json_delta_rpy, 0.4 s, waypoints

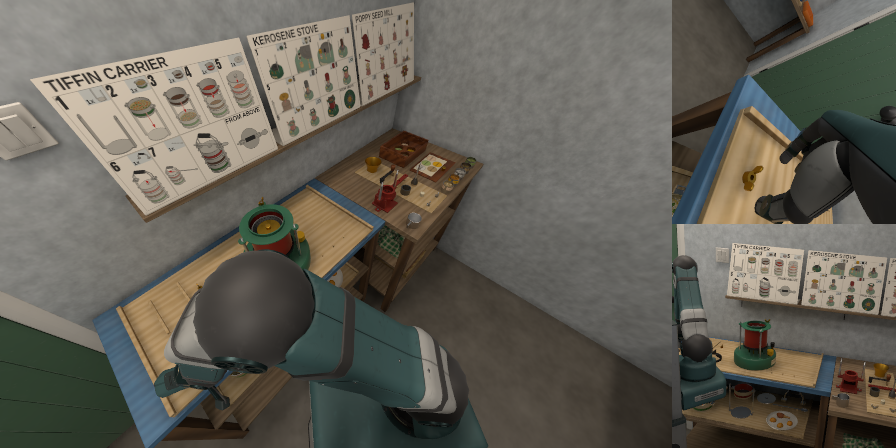R 194 514 59, 39 10 -92, -25 97 0, 29, tips 15 17 125, 15 77 125, 7 44 74. Base. Camera 17 161 773, 65 -10 -75, -15 -99 0

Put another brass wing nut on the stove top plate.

{"arm": {"position": {"x": -0.4, "y": 0.2, "z": -32.3}, "rotation": {"roll": 0.4, "pitch": -2.2, "yaw": 2.1}, "thumb": {"thumb_x": 0.1, "thumb_y": -0.3, "thumb_z": 0.0}, "index": {"index_x": -0.1, "index_y": 0.2, "index_z": 0.0}, "middle": {"middle_x": 0.0, "middle_y": 0.0, "middle_z": -0.7}}, "base": {"forward": 0.1, "left": 0.0, "turn_left": 0.0}}
